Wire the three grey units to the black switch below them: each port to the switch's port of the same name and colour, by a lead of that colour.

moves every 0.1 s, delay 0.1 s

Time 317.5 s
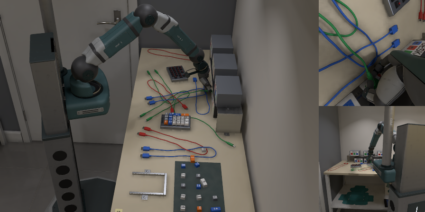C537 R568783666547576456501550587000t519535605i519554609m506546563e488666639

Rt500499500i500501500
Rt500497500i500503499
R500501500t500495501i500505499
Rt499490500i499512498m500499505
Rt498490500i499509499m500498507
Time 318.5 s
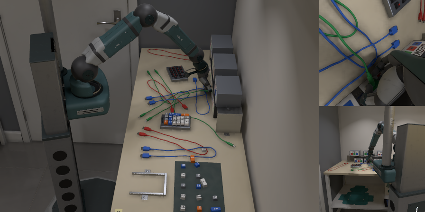C537 R567782666547576456501550587012t517527606i517566608m506544573e486664639

R480476501500498500500
R481478501
R485483500500499501500
R492491500
R497497500
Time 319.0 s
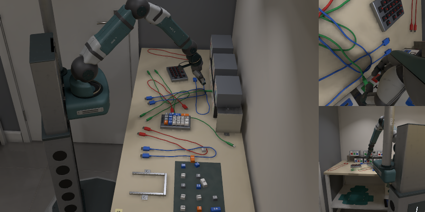C537 R559772667548576457499549587012t517528606i517566608m506543574e479656637

hold
hold
R500493500
R500486500
R500481500
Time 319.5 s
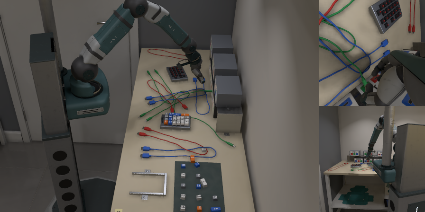C537 R558769667548577457499550587012t517528606i517566608m506543574e478654637

R500483499
R500489500
R500496500
hold
hold
Rt501499501i500501502
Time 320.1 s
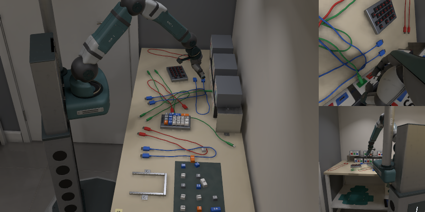C537 R558764667548577457499550587012t517528606i517566608m506543574e475651636

Rt501494509i498509511
Rt500480517i497524517
Rt499468516i498532513
Rt500467508i500525505
Rt498479501i501516499
Rt498490498
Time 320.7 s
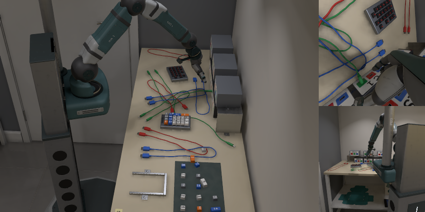C537 R558764667548577457499550587058t517498625i514599625m506543574e475651636

Rt498497499
hold
R500499501501502500500t499516501i500489502
R500499503504507499500
R499498507508513499500t500514501i500487501
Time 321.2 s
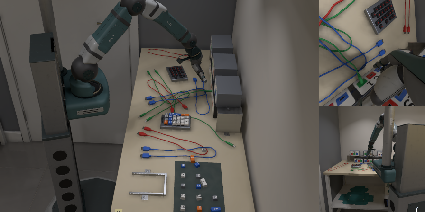C537 R558764667548577457499549587067t515491624i515603625m506543574e475651636

R498497510512519500500t500511500i500489500
R497496512515525500500t500513500i500490500
R496496514519529500500t500512500i500489500
R496496514521530501500t500511500i500489500
R496496514522530502500t500509500i500489500
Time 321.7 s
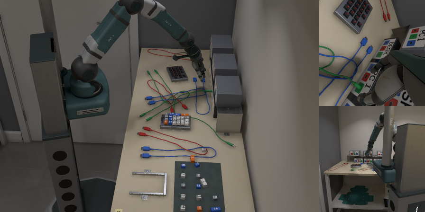C537 R556763672533586461532529590034t515514625i515584626m506543574e473650636

R496497514523530502500t500502499i500496499
R496497513524529502500t501519495i502479495m500500498
R495497513524528503500t500502499i500495499m500500501
R495497512525528504500t502519495i503480495m500500499
R495497512526527504500t500494502i499506502m500500501
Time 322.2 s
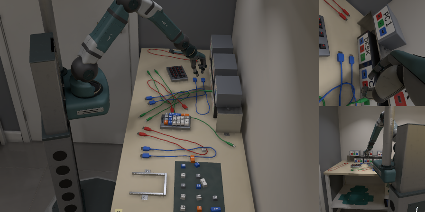C537 R553761680513599490578496563010t515529622i516565624m506543573e471648636

R494498512527526504500t501510498i501490498m500500499
R493498512528525505500t499490503i498511503m500500501
R493499511529525506500
R494500511529524506500
R494500511530522507500
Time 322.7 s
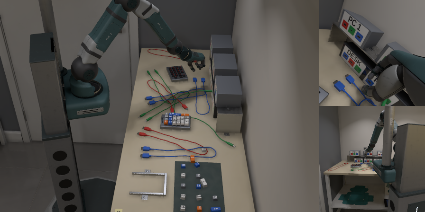C537 R550760688510594534597484516014t515526624i516568625m506543574e470648636

R494500511529520507500t500498500
R494501510526517507500
R495501509522513506500
R496501507517510504500
R498500504511506503500
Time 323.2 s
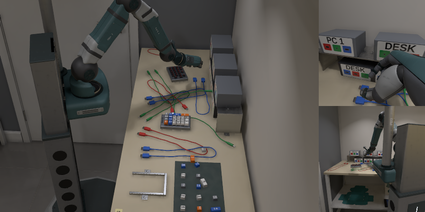C537 R548759695516572568598496480018t515524624i516570625m506543574e471650639

R499501501505503501500
hold
R500500500500500500500
hold
hold
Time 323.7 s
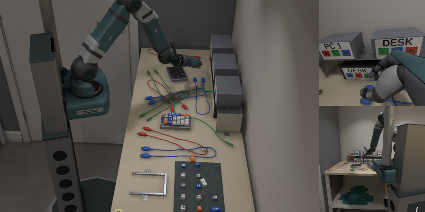C537 R547759695518567572597499476018t515524624i516570625m506543574e472651640

R498500499 B501500500
R496500499 B504500500
R493500498 B507500500
R491501497 B510500500
R489500497500500500500 B512500500
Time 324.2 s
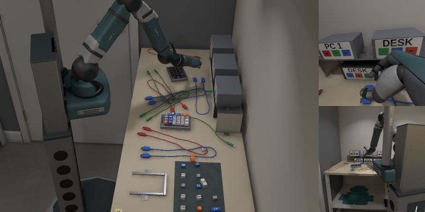C537 R547759695518567572597499477018t515524624i516570625m506543574e473650640

R489500497 B512500500
R491500498500500500500 B510500500
R494500499 B507500500
R497499500500500500500
R499500500
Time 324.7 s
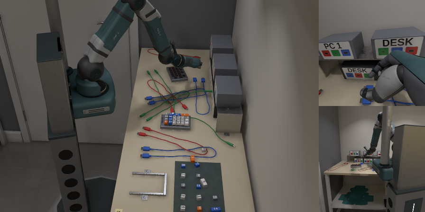C537 R548759695517567573597500477018t515524624i516570625m506543574e476648641

hold
hold
hold
R505507498500501500500
R511515497500502500500
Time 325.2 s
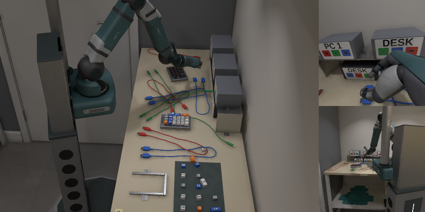C537 R548759695517567573597500477018t515524624i516570625m506543574e476648641

R516525496500502500500
R516530495500502501500
R511529496500502500500
R505523498500501500500
R501514498
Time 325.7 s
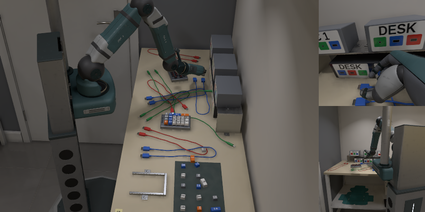C537 R554771694519567572597500474018t515524624i516570625m506543574e485658644

hold
hold
hold
R506504506
R512509511500499500500
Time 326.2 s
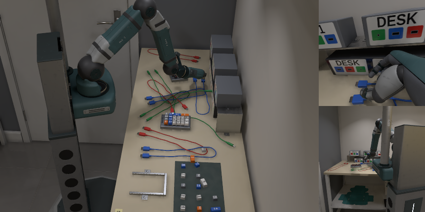C537 R554775693519567572597500474018t515524624i516570625m506543574e488661645

R516513515
R516514514
R512514510
R507514505
R503513502
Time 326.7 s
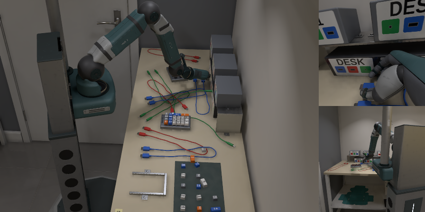C537 R561781699518567572597500475018t515524624i516570625m506543574e492668648

R501512500500500500500
R501508500
hold
Rt499500500i499502500
hold
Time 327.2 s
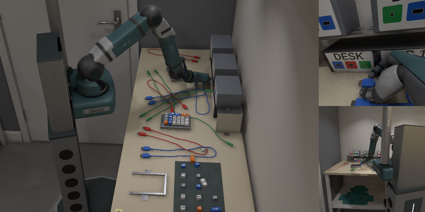C537 R561785700519567572597500475017t516524624i516568625m506543574e494672649

Rt499505500i499496500
hold
Ri500495500
Rt499504500i500494500
Rt499504500
Rt499504500i500494500
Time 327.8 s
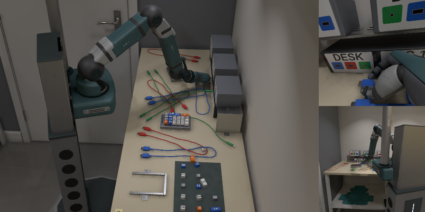C537 R562785700519567572597500475010t516529624i515563626m506543574e494672649

Rt500503499i501495498
Rt500512496i502486495m500500498
Rt501520493i503479492m500500497
Rt501523492i504478491m500500497
R499500500i504478491m500500497
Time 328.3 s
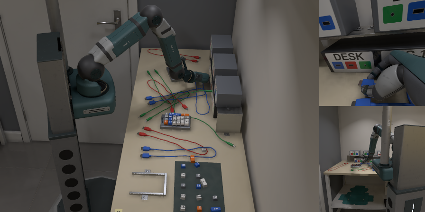C537 R562785700519567572597500475006t516530624i516560625m506543573e494672649

R494494498500500501500m500500497
R489487497500500502500t501519493i502481492m500500497
R486482496501501502500t501513496i502488496m500500497
R487482497501501502500t501510497i501490497m500500497
R492489498m500500497
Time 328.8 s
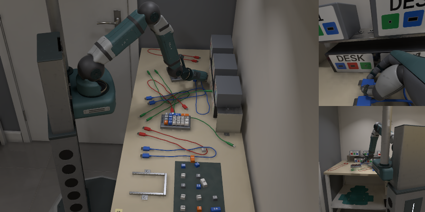C537 R558781699517567572597502475006t516531624i517560625m507544568e491667648

R497496499500500501500m500500497
Rm500500497
hold
hold
Rm500501499
R499500500
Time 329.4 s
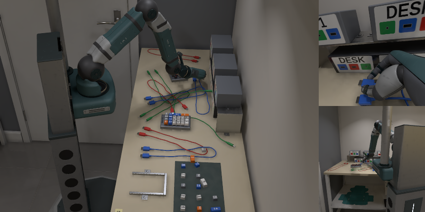C537 R556778698517567573597504474007t516531624i515561625m507544563e489664647

R492499497
R484499494
R476498490500500501500
R470498488500499501500
R466499487
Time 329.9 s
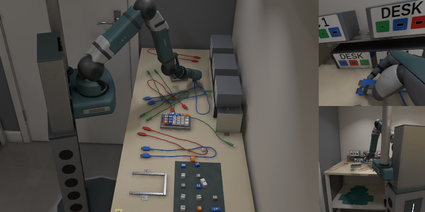C537 R547778695516567573597505475007t516531624i515561625m507545563e486660647

R466500487
R466503487500499501500
R467505487500499500500
R469507487500498500500
R474509489
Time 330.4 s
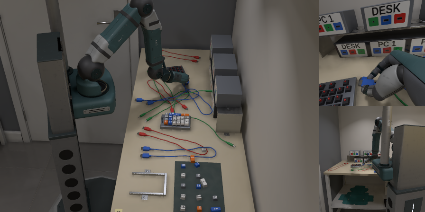C537 R531779688514566573597505477007t516531624i515561625m507545563e484658647

R481509492500499500500
R487508495
R493509498
R497511499
R499508500
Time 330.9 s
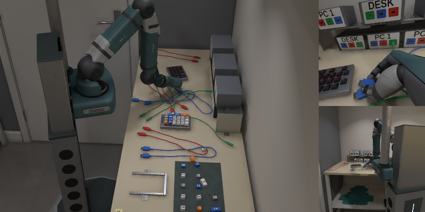C537 R524783685514566574597504478007t518531624i515561625m507545563e486662649

Rt498511497i502487496
R500505501t496513496i503484494
Rt494515495i503482493
Rt494517495i504479492
Rt494519494i504477491
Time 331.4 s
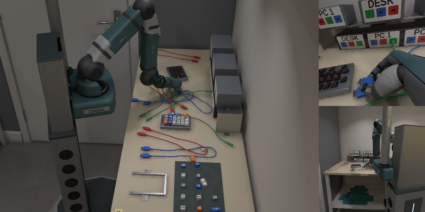C537 R524784685513566574597505478006t521532623i516561625m507545563e486662650

Rt495515495i503482493
Rt498505499i499493498
Rt500498500i498501500
Rt500496500i499503500
Rt498494500i499504499
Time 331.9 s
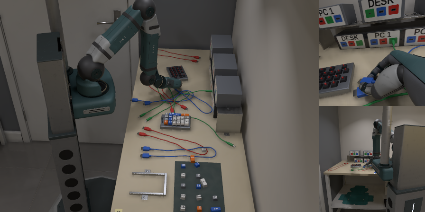C537 R523784685513566574597505478007t524532623i516563626m507545563e486662650

Rt494491501i500507499m500499505
Rt491489501m500499504
Rt488489501i500504500m500498508
R501501499t487489501m500500506
R500496499t486490501m500500506
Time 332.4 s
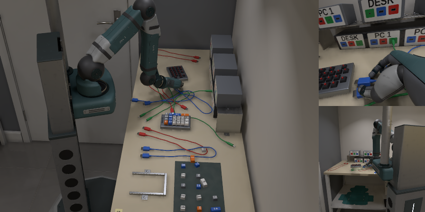C537 R524784685513566574597505478017t522525623i515570625m507543569e486662650

R500489499t485491501
R500482500t487494500
R501476500t498501500
R500476500t506507500m499500501
R500481500t508508500
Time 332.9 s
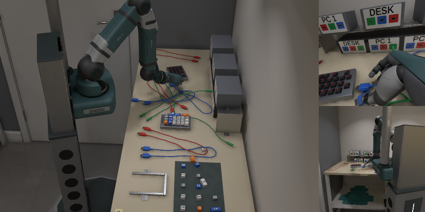C537 R524776685513566574597505478025t508517624i515570625m507543573e482656646

R500490500
hold
hold
R500490498499500499500t501499500
R501482495497498498500t501509498i501491498m500500499
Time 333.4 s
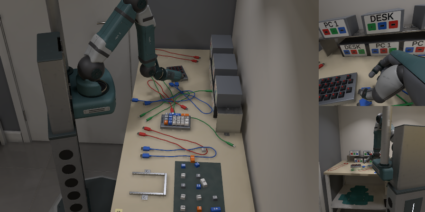C537 R524771685513567573597505478018t515523624i515570625m506543574e477650643

R502481490489494495500t500502500i500498500m500501500
R503487486481489493500t501514497i501487497m500501499
R504491483474485491500t499497501i499503501m500500501
R504494482471481490500t501511497i501490497m500500499
R504495481470479490500t499493502i499506502m500500501
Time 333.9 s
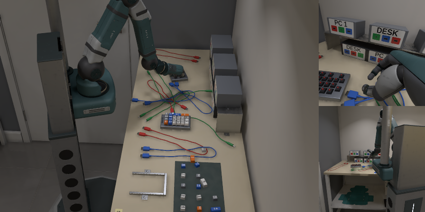C537 R525766678511584553599490496008t515531623i516563624m506543574e470643636

R504496481470478491500
R504497482471477492500
R504498482472476492500
R504499481472475492500
R504499477472475493500
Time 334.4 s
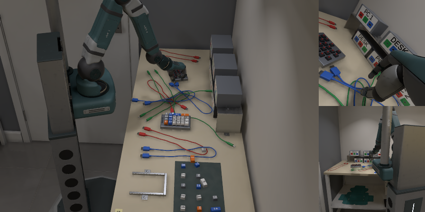C537 R527765667513599509589485543015t515526625i515567626m506544574e463638630

R506499468474479495500
R507499457477484496500
R510500446486497498500
R512500439494509500500
R513500435499516500500
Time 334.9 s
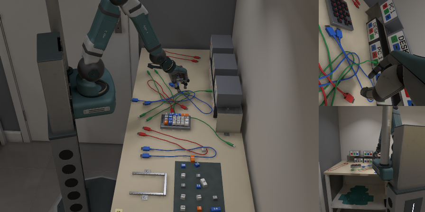C537 R531764643519595476578500563015t515525625i515567626m506544574e461635622

R514500433500518500500
R513500433500518500500
R513500433500518500500
R513500432500518500500
R513500431500518500500
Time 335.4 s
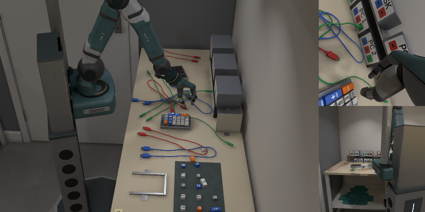C537 R536764614512595472592500539015t515525625i515567626m506544574e463635614

R513500431499517499500
R513501432499516499500
R512506433500516500500
R511511434500515500500
R510516440499513499500
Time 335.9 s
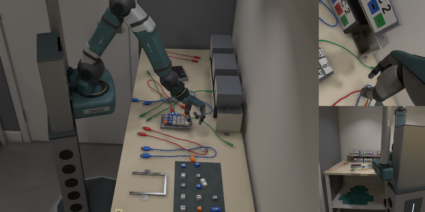C537 R542766581503595470599501512015t515525625i515567626m506544574e468638603

R508518450499510499500
R505520467500507500500
R503520483
R500514493
R499505498499500499500
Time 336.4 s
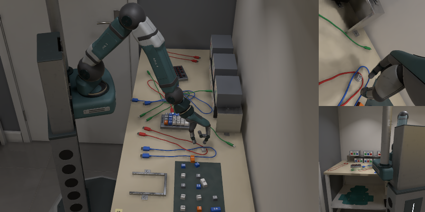C537 R545775564499595470600501499015t515525625i515567626m506544574e477646593

hold
R500500500
R502501500
R507505500
R511510500500499500500
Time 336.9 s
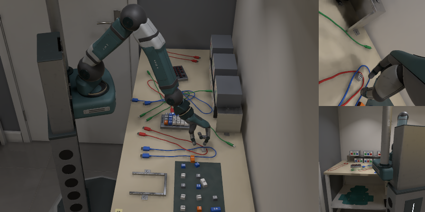C537 R545776563500595469600500500015t515525625i515567626m506544574e478647592

R512513500
R509513500
R504511500
R499510501
R494507500
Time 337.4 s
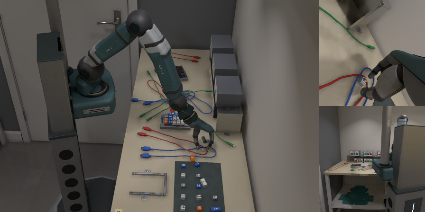C537 R549783563500595469600500501015t515525625i515567626m506544574e484652590

R491503500500501500500
R490500499
R491500499500501500500
R494502499
R498504500
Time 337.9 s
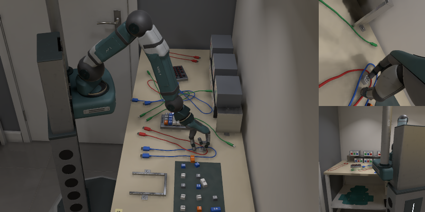C537 R545784563500595469600500499015t515525625i515567626m506544574e483652590

hold
hold
hold
R501500500
R502501501
R502501501
